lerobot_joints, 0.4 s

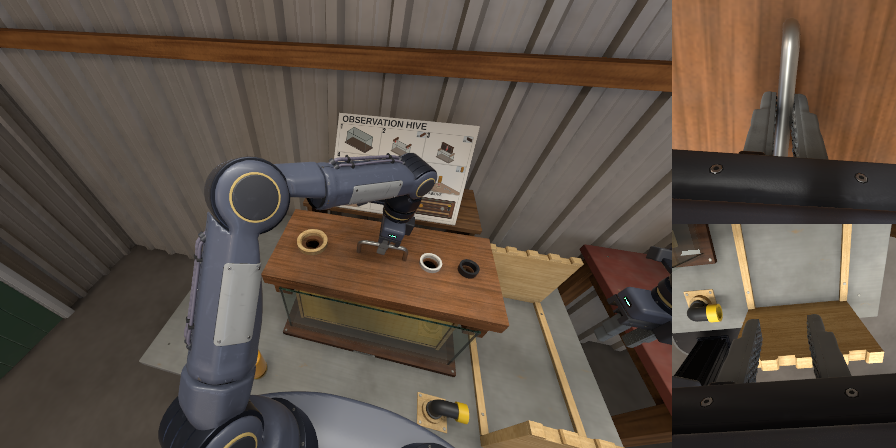R joints 31 6 2 96 -19 69 -23, 361 -450 401, 0 0 -100, -1 -100 0, 36. L joints -23 45 17 74 -35 82 138, 492 1 387, 1 14 -99, 100 -1 1, 12. Torso joints 574. Base. Camera 53 17 891, 69 17 -71, 23 -97 0
{"right_j1.pos": 31.0, "right_j2.pos": 5.9, "right_j3.pos": 2.5, "right_j4.pos": 95.8, "right_j5.pos": -19.0, "right_j6.pos": 69.4, "right_j7.pos": -22.6, "right_grip.pos": 33, "left_j1.pos": -23.1, "left_j2.pos": 45.3, "left_j3.pos": 17.2, "left_j4.pos": 74.1, "left_j5.pos": -34.8, "left_j6.pos": 82.3, "left_j7.pos": 137.9, "left_grip.pos": 11, "t1.pos": 574.0, "forward.pos": 0.0, "left.pos": 0.0, "turn_left.pos": 0.0}

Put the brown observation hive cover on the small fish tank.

{"right_j1.pos": 31.0, "right_j2.pos": 5.9, "right_j3.pos": 2.5, "right_j4.pos": 95.8, "right_j5.pos": -19.0, "right_j6.pos": 69.3, "right_j7.pos": -22.7, "right_grip.pos": 33, "left_j1.pos": -23.2, "left_j2.pos": 46.6, "left_j3.pos": 16.5, "left_j4.pos": 75.5, "left_j5.pos": -35.3, "left_j6.pos": 80.2, "left_j7.pos": 138.9, "left_grip.pos": 0, "t1.pos": 574.4, "forward.pos": -0.1, "left.pos": 0.1, "turn_left.pos": 0.0}
